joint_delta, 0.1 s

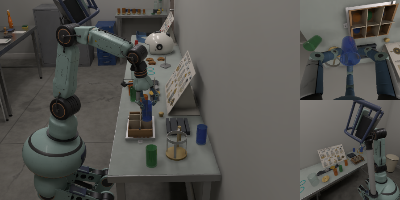R joints 28 -8 102 13 68 -80, 384 -144 216, 15 4 -99, 65 75 13, 46, tips 0 -31 146, 27 15 146, -27 15 146. Torso joints 88. Base. Camera 291 -1430 878, 8 89 -45, 100 -9 -1

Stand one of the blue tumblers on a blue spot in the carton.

R448482523501496464485t500509497i487493495m511494496
